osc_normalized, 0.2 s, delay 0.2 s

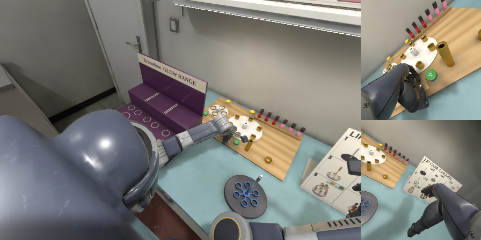R 480 -116 275, 0 0 -100, 100 0 0, 96, tips 15 -12 123, 21 106 124, 4 106 125, -13 107 122, -28 104 102. L 603 292 9, 0 0 -100, -99 -16 0, 16, tips 17 -25 107, 17 -68 108, 6 -44 71, -9 -39 62, -21 -39 56. Base. Head 51 46. Camera 85 64 686, 44 54 -72, 77 -63 0

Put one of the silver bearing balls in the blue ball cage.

[0.000, 0.000, 0.000, 0.000, 0.000, 0.000, -1.00, 0.000, 0.000, 0.000, 0.000, 0.000, 0.000, 0.000, 0.000, 0.000, 0.000, 0.000, 0.000, 0.000, 0.000, 0.000, 0.000, 0.000, 0.000, 0.000, 0.000, 0.000, 0.84, 0.000, -0.025, 0.000, 0.006, 0.037, 0.000, 0.000, 0.000, 0.000, -0.006, -0.006, 0.016, -0.002, 0.000, 0.010, 0.000, 0.000, 0.000, 0.000, 0.000]
